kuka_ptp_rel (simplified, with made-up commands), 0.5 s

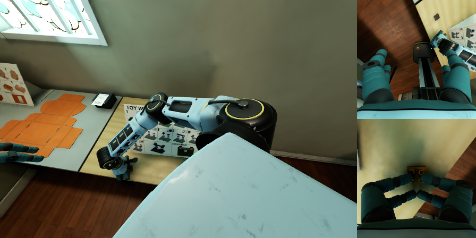R joints 65 7 -111 70 -108 61 108, 424 -5 780, 0 0 -100, -81 59 0, 12, tips 19 -14 109, 19 15 109, -19 8 109, -19 -7 109. L joints 111 42 -94 101 -73 97 -30, 458 154 1182, 0 0 -100, 0 -100 0, 112, tips 19 66 131, 19 -66 131, -19 -66 131, -19 66 131. Torso joints 793. Base. Head -52 54. Camera 100 -57 1484, 36 -46 -81, -79 -62 0

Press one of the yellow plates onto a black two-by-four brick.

R: GRIP(0.0)
R: SET_thumb({thumb_x -0.4, thumb_y 8.0, thumb_z -5.0})
R: SET_index({index_x 0.0, index_y -11.5, index_z -7.9})
R: SET_middle({middle_x 0.0, middle_y -7.7, middle_z -8.6})
R: SET_ring({ring_x 0.0, ring_y 7.7, ring_z -8.6})
